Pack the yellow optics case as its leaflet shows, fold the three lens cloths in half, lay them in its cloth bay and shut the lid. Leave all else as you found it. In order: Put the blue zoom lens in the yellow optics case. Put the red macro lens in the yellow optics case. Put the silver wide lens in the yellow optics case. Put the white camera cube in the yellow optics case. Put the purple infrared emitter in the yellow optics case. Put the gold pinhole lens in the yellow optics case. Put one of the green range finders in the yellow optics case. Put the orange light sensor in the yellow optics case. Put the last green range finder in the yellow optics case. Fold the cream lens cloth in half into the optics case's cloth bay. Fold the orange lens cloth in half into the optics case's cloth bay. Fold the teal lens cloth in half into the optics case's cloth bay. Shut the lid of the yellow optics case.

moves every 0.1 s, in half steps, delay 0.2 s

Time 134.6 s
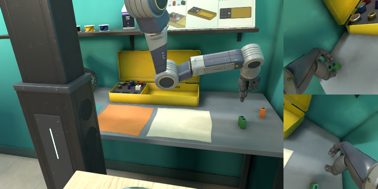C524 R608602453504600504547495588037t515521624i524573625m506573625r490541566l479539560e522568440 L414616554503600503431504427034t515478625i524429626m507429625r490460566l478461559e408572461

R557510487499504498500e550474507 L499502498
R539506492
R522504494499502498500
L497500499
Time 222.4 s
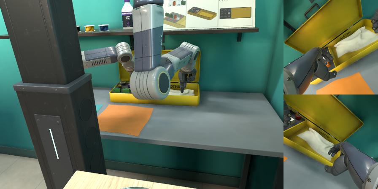C524 R543599481495600508525494597040t515519624i524574626m506574625r490540566l479539559e505555383 L493599495508600505475507403040t515481624i524425626m506426625r490460566l479461559e405560448

R432512460498502501500t500499500i500501500m500501500 L432512465497502499500i500499500
R432512460 L432512465
R431510463498500501500 L431512463498500501500t500501500
R431512463497502502500 L431512463
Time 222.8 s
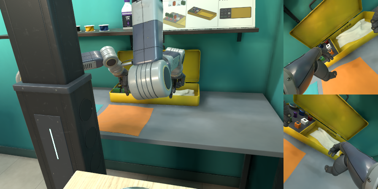C524 R529602472495600506527495596041t515519624i524575626m506575625r490540566l479539559e504547369 L478601486509600503473505404041t515481624i524425626m507425625r490460566l479461559e394559427

R431512463t500499500 L432512465498502501500m500499500
R433512462 L432514465
R434512464498500501500i500501500m500501500 L434514464498502501500i500499500
R438516466498502501500 L438518466497502502500
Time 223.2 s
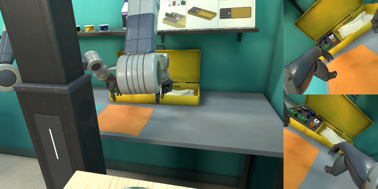C524 R513604463494600505528497596042t515518624i524575626m506576625r490540566l479539559e497540360 L463604478508600502473504404042t515482624i524424626m507424625r490460566l479461559e385552408

R443522468498502501500 L445522471
R458528478 L462528478
R473532488 L479532487
R487528493 L492528493
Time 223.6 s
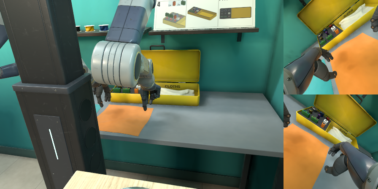C524 R499608456494600504529498596044t515518624i524576626m506577625r490540566l479539559e486532356 L449608471508600500471502404043t515482624i524424626m507424625r490460566l479461559e377543397

R495520498 L498520497
R498510501 L500512500
R500504500
hold
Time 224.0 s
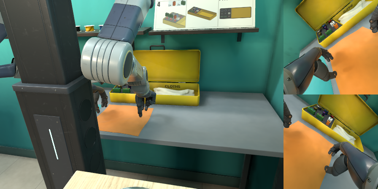C524 R495614454494600504529498596044t515518624i524576626m506577625r490540566l479539559e482532356 L446614469507600500471502404043t515482624i524424626m507424625r490460566l479461559e377541395

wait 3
R502500499
R503500501 L501500502
hold
hold
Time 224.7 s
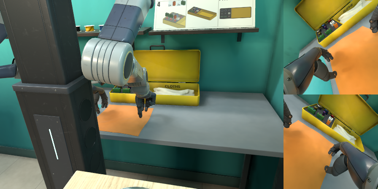C524 R495614454494600504529498596044t515518624i524576626m506577625r490540566l479539559e483532356 L446614469507600500472502404043t515482624i524424626m507424625r490460566l479461559e377541395

hold
R502514499 L503514501500502500500
R503530501500502500500 L503528501
R501534502 L504532503500502500500
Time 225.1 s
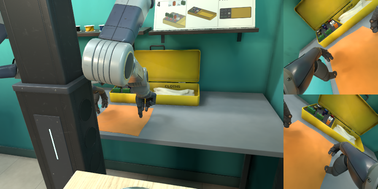C524 R496615454494600504529498596044t515518624i524576626m506577625r490540566l479539559e483532357 L446615469507600500471502404043t515482624i524424626m507424625r490460566l479461559e377541395

R501530502 L504530503
R503518501 L501518502
hold
R499502498
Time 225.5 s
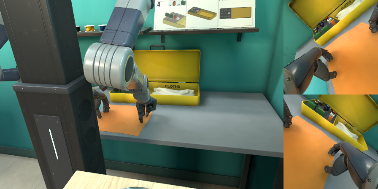C524 R496622454494600504530498596044t515518624i524576626m506577625r490540566l479539559e483535359 L447622470507600500470502405043t515482624i524424626m507424625r490460566l479461559e379543397

hold
hold
R500502500 L500504500
R500506500
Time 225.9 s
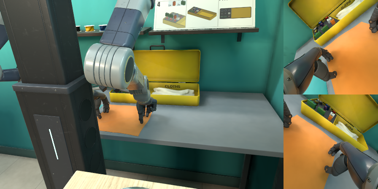C524 R496622454494600504530498595044t515518624i524576626m506577625r490540566l479539559e483535359 L447622470507600500470502405043t515482624i524424626m507424625r490460566l479461559e379543397

R500508500 L500504500
R499510498 L500506500t501501500
Rt501500501
R499508498
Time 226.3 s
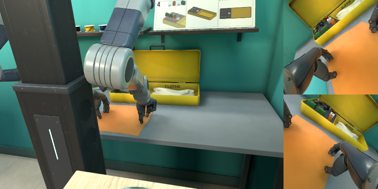C524 R496622455494600504530498595044t515517624i524576626m506576625r490540566l479539559e483535359 L447622470507600500470502405044t514482624i524424626m507424625r490460566l479461559e379543397

hold
R499508498
L499506498
hold
Rt501500500
Rm500500501
Rt501504500i500495500m500496501 Lt501497501i500505500m500504501
Rt501505500i500494500m500495500 Lt501496500i500506500m500505500
R499508498i500494500m500495500 Lt501495500i500506500m500505500
Rt500501500i500494500m500494500 Lt501494500i500506500m500506500
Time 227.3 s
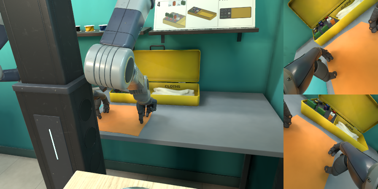C524 R496622455494600504530498596043t515517624i524575626m506576625r490540566l479539559e483535359 L447622470507600500470502405043t514482624i524425626m507424625r490460566l479461559e379543397

Ri500494500 Li500506500m500506500
Ri500494500m500499500 Lt501499500i500506500m500503500
Ri500494500m500500499 Li500506500m500501499
Ri500494500 Li500506500
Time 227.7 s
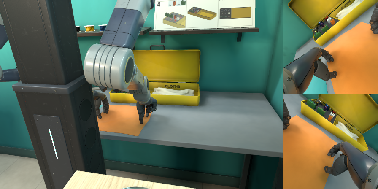C524 R496622455494600504530497596039t514516625i524567626m506573626r490540566l479539559e483535359 L447622470507600500470502405036t514482625i524433626m507427626r490460566l479461559e379543397

Ri500494500 Li500506500
Ri500494500 Li500506500
Ri500493500 Li500506500
R499506498i500493499 Li500507500
